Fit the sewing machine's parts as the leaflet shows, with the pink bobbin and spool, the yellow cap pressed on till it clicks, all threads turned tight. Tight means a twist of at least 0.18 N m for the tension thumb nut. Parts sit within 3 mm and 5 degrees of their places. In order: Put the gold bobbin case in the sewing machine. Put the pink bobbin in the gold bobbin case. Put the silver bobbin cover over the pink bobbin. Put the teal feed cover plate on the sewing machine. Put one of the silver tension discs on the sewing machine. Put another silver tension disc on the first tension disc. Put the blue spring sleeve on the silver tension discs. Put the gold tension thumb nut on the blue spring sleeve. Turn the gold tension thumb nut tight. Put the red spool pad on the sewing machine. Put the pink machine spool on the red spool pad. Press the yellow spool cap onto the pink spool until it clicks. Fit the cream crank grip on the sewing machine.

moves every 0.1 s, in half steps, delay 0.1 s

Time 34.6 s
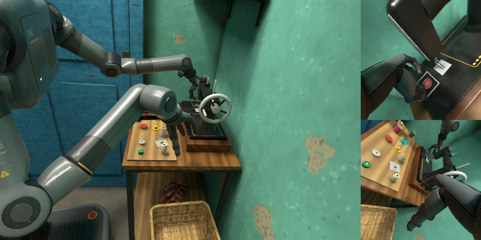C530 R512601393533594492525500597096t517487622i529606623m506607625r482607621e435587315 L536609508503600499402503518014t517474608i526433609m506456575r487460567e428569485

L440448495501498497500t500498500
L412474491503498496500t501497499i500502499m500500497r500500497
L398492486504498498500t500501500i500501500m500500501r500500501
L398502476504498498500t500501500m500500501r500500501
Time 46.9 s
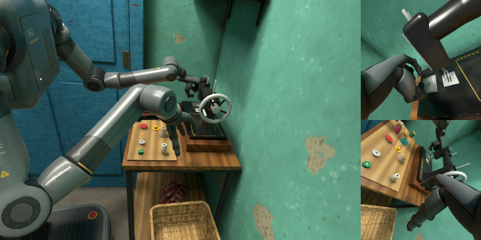C530 R512601393533594492525500597096t517487622i529606623m506607625r482607621e435587315 L531606507526596505414525456008t517471608i525436609m506456575r487460566e412586473

L474508497491462495500e483516473
L473508495493462494500e482512484
L471508496492464493500e480510494
L471508496490464494500e481508493
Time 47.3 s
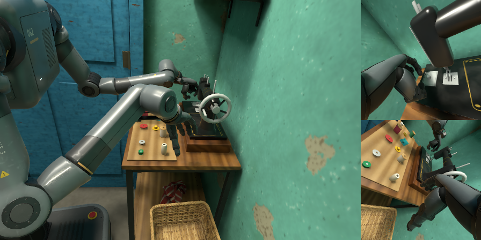C530 R512601393533594492525500597096t517487622i529606623m506607625r482607621e435587315 L525608506529595506431525432008t517471608i525436609m506456575r487460566e408589469

L472508498490464494500e486506498
L473508495490464494500e488504497
L474508497490462494500e490502502
L476506496490464494500e495502498
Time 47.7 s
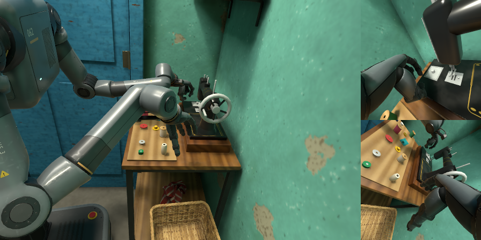C530 R512601393533594492525500597096t517487622i529606623m506607625r482607621e435587315 L519609505532594508453523414008t517471608i525436609m506456575r487460566e405590468

L477508498493468494500e498504490
L480508496494476496500e497504495
L490504498497486499500e498500501
L496500502
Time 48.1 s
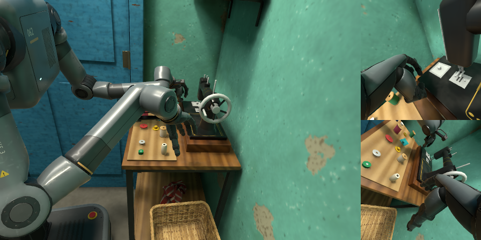C530 R512601393533594492525500597096t517487622i529606623m506607625r482607621e435587315 L515611504534593510473519406008t517471608i525436609m506456575r487460566e404591467

hold
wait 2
Lt500503504i500496506
Lt499514512i501483514
Lt500529515i503468515
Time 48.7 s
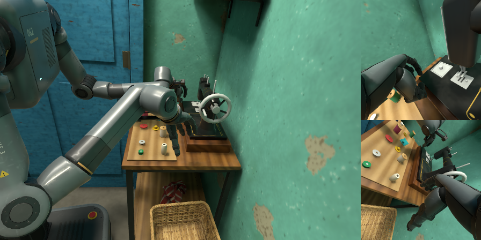C530 R512601393533594492525500597096t517487622i529606623m506607625r482607621e435587315 L515611504534594510474520405011t517473610i526434613m506456575r487460566e404591467

Lt501534510i503468508
Lt501529503i502476501
hold
hold
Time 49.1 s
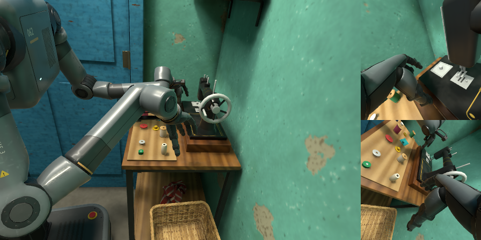C530 R512601393533594492525500597096t517487622i529606623m506607625r482607621e435587315 L515611504534594510474520405066t517509623i529397624m506456575r487460566e404591467

hold
hold
L493492494497494499500t500491502i500506501
L485482487496488497500t500485502i499512501e496502502
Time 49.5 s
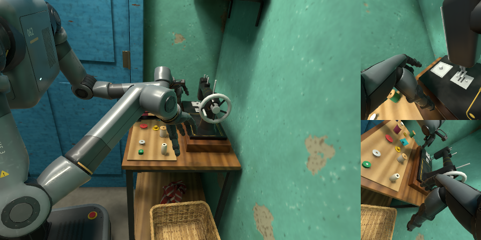C530 R512601393533594492525500597096t517487622i529606623m506607625r482607621e435587315 L514610504534594510476519405069t517511622i529396624m506456575r487460566e404591467

L479478483496484497500t500482502i499515501e494500510
L477478484496482497500t500486500i499512500e496500502
L479480483496482497500t500488500i499512500e499502489
L479482483495482498500t500487500i499511500e500502496
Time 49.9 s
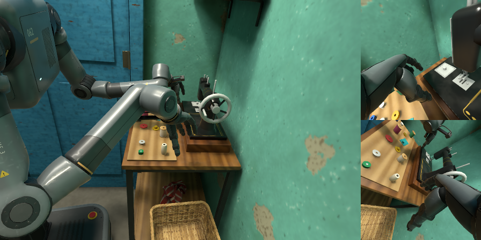C530 R512601393533594492525500597096t517487622i529606623m506607625r482607621e435587315 L510606501535593511487517402043t517494624i527412625m506456575r487460566e403591468

L479480483494482496500t500484500i499512500e501500506
L479480483496482495500t500489500i499512500e501500502
L476482483496482497500t500493500i499512500e502502490
L476486483495482498500t500494500i500506500e501500493
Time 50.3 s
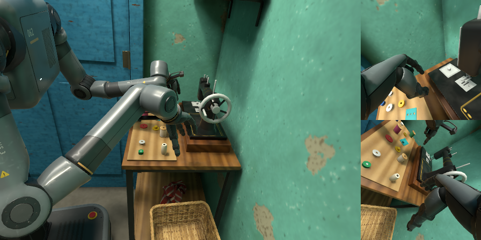C530 R512601393533594492525500597096t517487622i529606623m506607625r482607621e435587315 L505602497536592513502513401019t517478624i526429625m506456575r487460566e403591467

L475490481495480498500t500499500i500505500e501498502
L474494482494478496500t500497500e500500496
L475500481494478496500t500498499i500505499
L474504479494478496500t500498500i500501500
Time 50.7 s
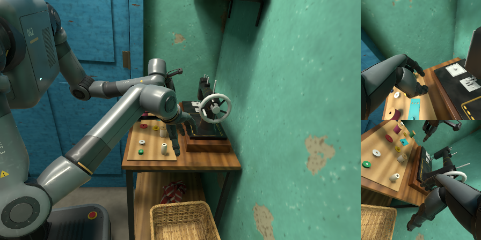C530 R512601393533594492525500597096t517487622i529606623m506607625r482607621e435587315 L500601493536592514516509402014t517475624i525433625m506456575r487460566e403591466

L474510479494476496500
L476514483494476496500
L479518483494476496500
L480520485496478497500
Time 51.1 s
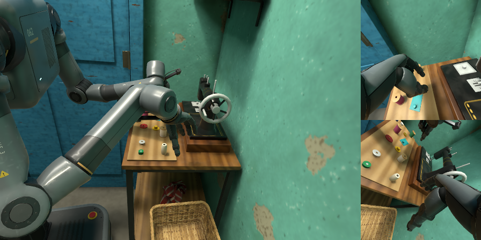C530 R512601393533594492525500597096t517487622i529606623m506607625r482607621e435587315 L494603489537591517535503406012t517474624i525434625m506456575r487460566e402593459

L480524485496480497500
L480524485494480496500
L482526486494482496500
L484526485496482497500
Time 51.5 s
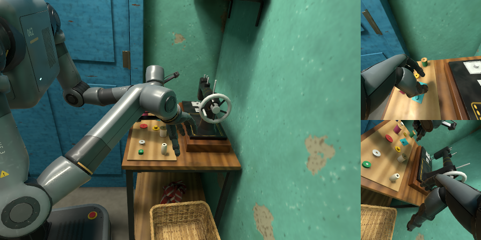C530 R512601393533594492525500597096t517487622i529606623m506607625r482607621e435587315 L490609486537591519549499413012t517474624i525434625m506456575r487460566e401594453

L483526488496482497500
L482526486495482498500
L483524488495482498500
L484524485496484495500e494502487
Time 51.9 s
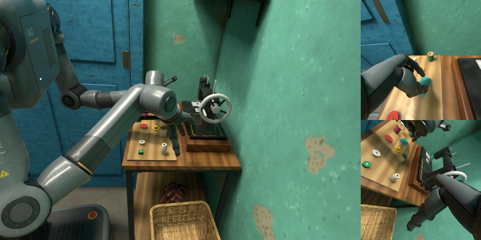C530 R512601393533594492525500597096t517487622i529606623m506607625r482607621e435587315 L486614483536591521560495420012t517474624i525434625m506456575r487460566e400594448

L482526486496484495500e491502500
L483526488495484498500e494502505
L485528492495484498500e496502500
L489526492497488499500
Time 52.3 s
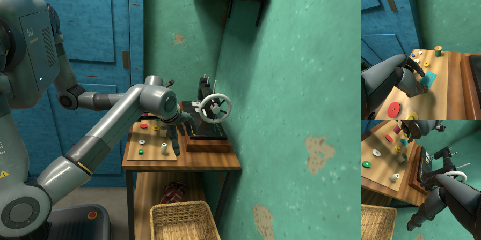C530 R512601393533594492525500597096t517487622i529606623m506607625r482607621e435587315 L483620480535591522569491428012t517474624i525434625m506456575r487460566e398595448

L495516494
L498504496500498500500
hold
hold
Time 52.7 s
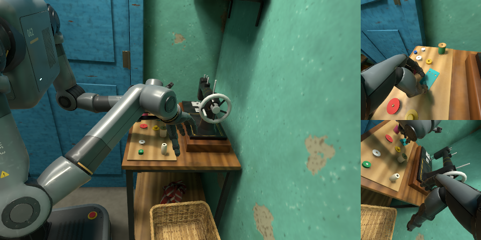C530 R512601393533594492525500597096t517487622i529606623m506607625r482607621e435587315 L482622480535591523571490430012t517474624i525434625m506456575r487460566e397595447

hold
L500500500
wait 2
L500510500t500499500i500502500
L501522497t500495499i499506499m500500498r500499499
L501524497t500499500i500502500m500500501r500500501
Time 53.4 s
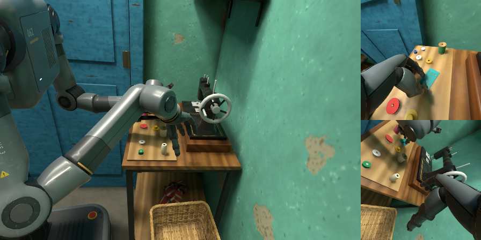C530 R512601393533594492525500597096t517487622i529606623m506607625r482607621e435587315 L482624479535591523571490430010t517472624i525436625m506456574r487460566e397595447

L499520498t500495499i500505499m500500499r500500499
L497512499t499500500i500499500m500500501r500500501
hold
L500500500
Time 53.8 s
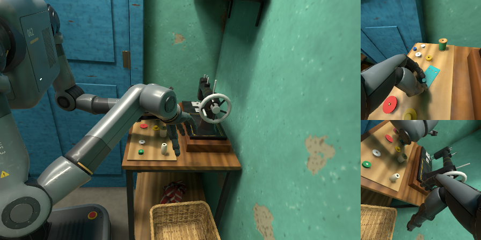C530 R512601393533594492525500597096t517487622i529606623m506607625r482607621e435587315 L482627479535591523571490430007t517470623i525437625m506456575r487460567e396595447

Lt500499500i500502500
Lt500496500i499504500
hold
Lt500496500i499504500
Lt500497500i499504500
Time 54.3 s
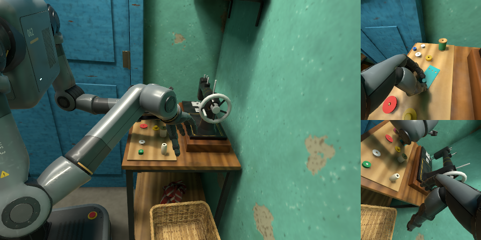C530 R512601393533594492525500597096t517487622i529606623m506607625r482607621e435587315 L482627479535591523571490430003t517467623i525441625m506456575r487460567e397595447

Lt500497500i499505500
Lt501499499i500502499
Lt501495498i500505497m500500498r500500498
Lt501494498m500500497r500500497
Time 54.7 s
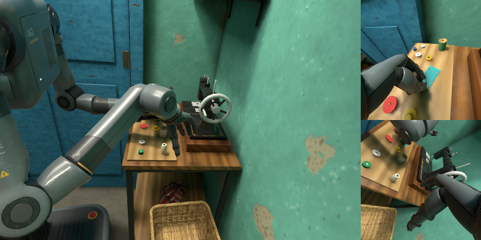C530 R512601393533594492525500597096t517487622i529606623m506607625r482607621e435587315 L482627479535591523571490430001t517467623i524443625m506456575r487460567e397595447

Li500505498
Lt501494499m500500497r500500497
Lm500500497r500500497
Lm500500497
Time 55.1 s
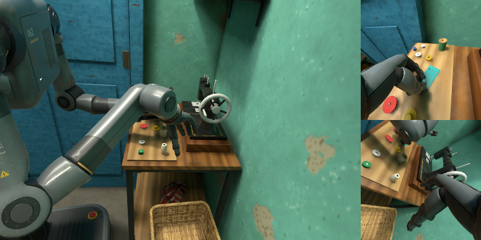C530 R512601393533594492525500597096t517487622i529606623m506607625r482607621e435587315 L482627479535591523571490430000t516465623i524443624m506456571r487460563e397595447

Lm500500497r500500497
hold
Lm500500497r500499498
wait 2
L500492500m500499499r500499499
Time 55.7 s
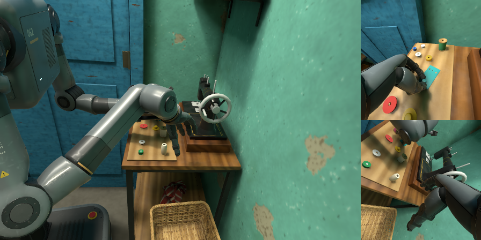C530 R512601393533594492525500597096t517487622i529606623m506607625r482607621e435587315 L482627479535591523571490430000t516465623i524442624m506456566r487459559e397595447

L500484500
L500472500
L503466501
L508460503500504500500
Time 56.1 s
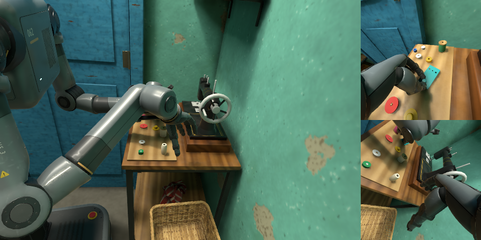C530 R512601393533594492525500597096t517487622i529606623m506607625r482607621e435587315 L482623479535591523571490430000t516465623i524442624m506455565r487458558e398595447

L516460506500510500500
L520468508500520500500e503498525
L520480510500530500500e493500532
L523486511500536500500e489502532
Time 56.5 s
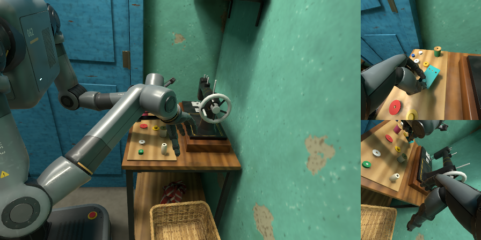C530 R512601393533594492525500597096t517487622i529606623m506607625r482607621e435587315 L486615480537591519563490423000t516465623i524442624m506455565r487458558e399594451

L528490511500538500500e490502531
L529490510500536500500e493500532
L530492512499536498500e494496534
L530492512499536498500e495494545
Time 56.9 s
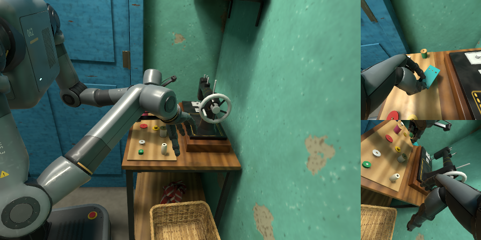C530 R512601393533594492525500597096t517487622i529606623m506607625r482607621e435587315 L492613482541591508540490409000t516465623i524442624m506455565r487458558e397594458

L530492512500536500500e495494546
L530490512500536500500
L533490513499536498500
L533492513499536498500
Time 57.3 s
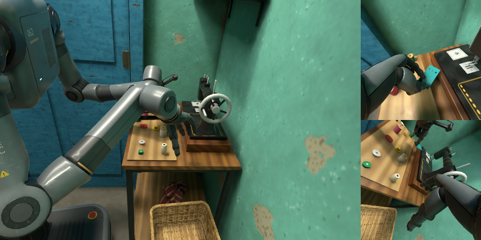C530 R512601393533594492525500597096t517487622i529606623m506607625r482607621e435587315 L499611485542591497514490401000t516465623i524442624m506455565r487458558e397593466

L530492512500536500500
L530490512500536500500
L531490514500536500500
L532492511499538498500
